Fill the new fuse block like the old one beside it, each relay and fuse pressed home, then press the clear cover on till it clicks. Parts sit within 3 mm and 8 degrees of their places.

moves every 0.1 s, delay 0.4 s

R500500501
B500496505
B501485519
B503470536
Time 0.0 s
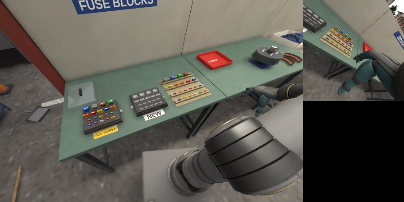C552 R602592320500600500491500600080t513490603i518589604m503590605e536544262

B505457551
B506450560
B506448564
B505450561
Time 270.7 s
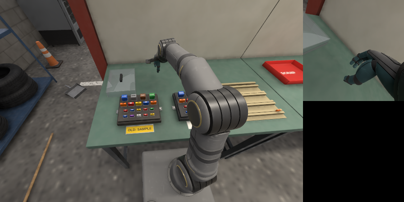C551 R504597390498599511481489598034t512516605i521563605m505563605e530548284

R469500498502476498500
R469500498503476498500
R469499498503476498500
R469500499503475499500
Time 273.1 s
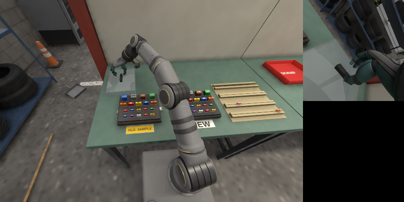C551 R452605386488598516401490486034t512516605i520563605m505563605e518573317

R501518500i500496500m500495500
R501515500t500505500i500496500m500495500
R501509500t500505500i500496500m500495500
Rt500505500i500496500m500495500
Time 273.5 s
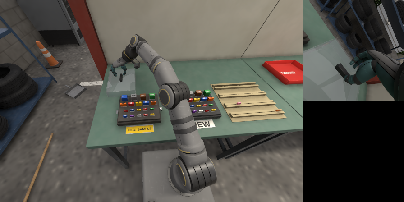C551 R452606386488598516401490486030t513518605i520561605m505560605e518573317

Rt500505500i500496500m500495500
Rt500505500i500496500m500495500
Rt500500499i500496500m500495500
Ri500496501m500499500
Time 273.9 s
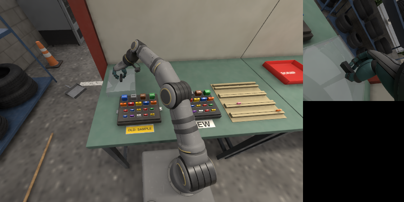C551 R452611386488598516401490486017t513525605i520556605m505554605e519573316

Ri500496500m500500499
Ri500495500
Ri500495500
R501498500t500507499i499496499m500496499
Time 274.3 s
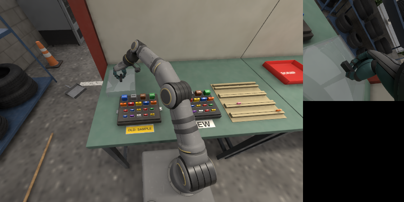C551 R452611386488598516401490486012t513526605i520552605m505550606e519573316

R501493500t501515496i498493497m500492498
R501488500t502521493i498491496m499490496
R501480500i498491496
R501475499t502520493i498490496m499491496
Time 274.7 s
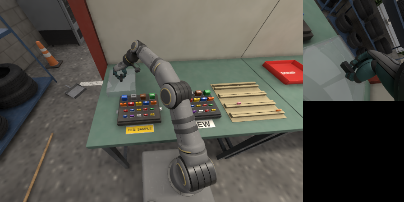C551 R452611386488598516401490486012t513524604i520548606m505550605e519573316

R501471499
R501470499500501500500
R503471499500504500500
R508474497500507500500
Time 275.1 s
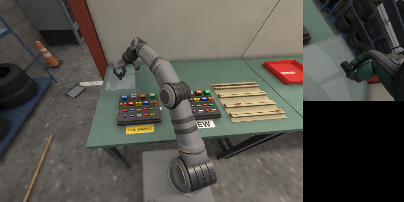C551 R452606386488598516401490487009t513527604i519548605m505548605e518573316

R520476492500512500500
R530479487500515500500
R528486488500513500500
R517493492
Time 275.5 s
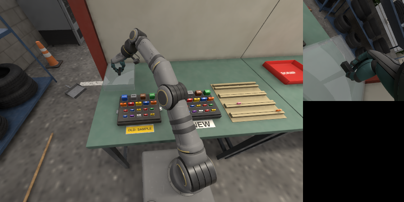C551 R452598386488598516401490489009t513527604i519548605m505548605e517575317

hold
hold
hold
hold
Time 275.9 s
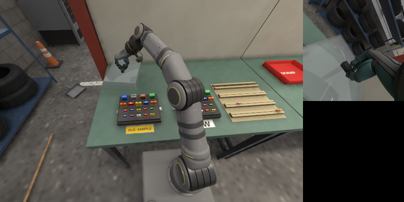C551 R460592383491598518401490503009t513527604i519548605m505548605e523562308

R518498492500507500500
R537498484500515500500
R552498478500521500500
R556499476500524500500
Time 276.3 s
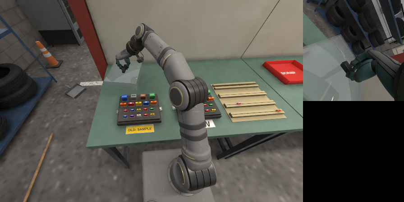C551 R461592383491598518401490505009t513527604i519548605m505548605e525560306

R556500476500524500500
R556499476500524500500
R555499476499523500500
R555499476499523500500
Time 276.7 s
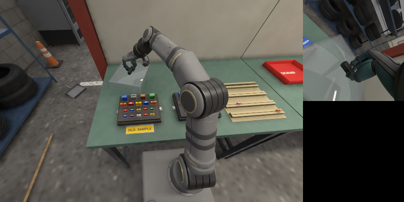C551 R474592377494598520404490524009t513527604i519548605m505548605e531550291

R555500476499523499500
R555499476499524499500
R555499477499524500500
R555499477500524500500
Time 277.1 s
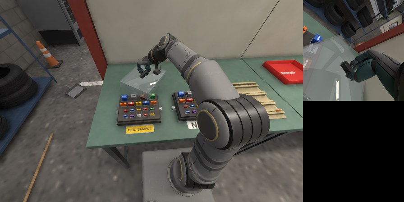C551 R491592370499598521412489547009t513527604i519548605m505548605e533546276

R555500477500523500500
R555500477499523499500
R555499477499524499500t501520492m500491495
R556499478499524499500
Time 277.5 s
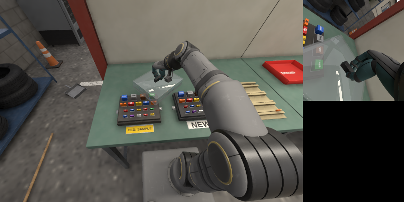C551 R512592361505598520431489572009t513527604i519548605m505548605e533545257

R555499478500524500500
R555499478500523500500
R553499478499522500500
R549500480499521499500
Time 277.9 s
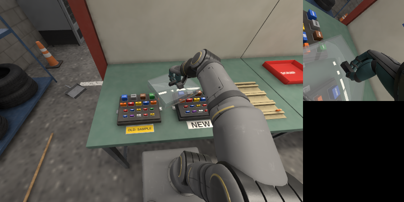C551 R528592354510598518451489586008t513527604i519548605m505548605e531547248

R540501484499518499500
R530504489500513499500
R518509494500508500500
R509514497
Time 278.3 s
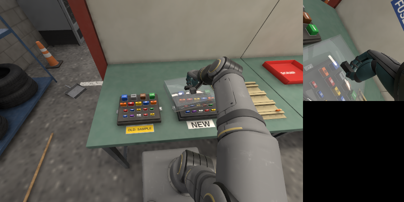C551 R547592346514598515475489596008t513527604i519548605m506548605e527550241

R503515500
R501513501
R500508501
R500504501
